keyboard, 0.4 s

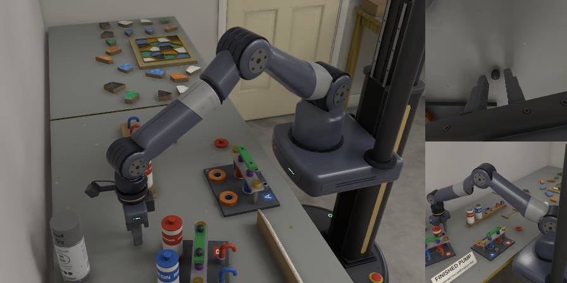R -161 781 736, 0 100 1, -29 -1 96, 27. Base. Camera 808, 1 57 82, 100 -2 0

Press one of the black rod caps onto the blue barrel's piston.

> f9
